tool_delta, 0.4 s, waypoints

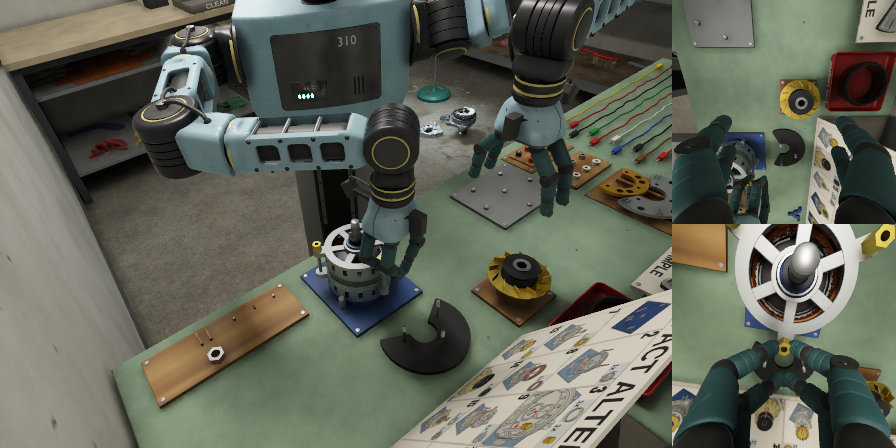R 45 490 468, 0 100 0, 69 0 72, 6, tips 19 -11 129, 19 11 130, -19 5 128, -19 -5 129. L 233 392 524, 0 100 0, 59 0 -81, 108, tips 19 62 132, 19 -62 131, -19 -62 131, -19 63 131. Base. Camera 611, -6 65 76, 100 9 0

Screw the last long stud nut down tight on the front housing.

R502491499500500559502t500498500i500502500m500502500r500498500 L500500500500500501501t500500500i500500500m500499501r500500500 B500500500
